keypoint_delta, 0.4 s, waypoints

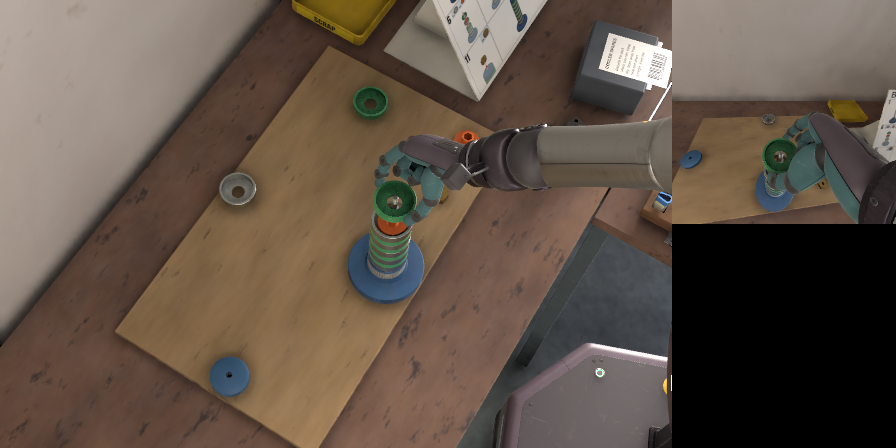R 93 1241 609, -41 87 -28, -56 0 83, 36, tips 15 12 124, 15 80 125, 7 45 63, -10 43 56, -22 42 51. Camera 1500, 1 91 42, 100 -1 0

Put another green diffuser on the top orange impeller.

R500542500491500513508500488t501513499i501488499m500500500r500500500l501499501
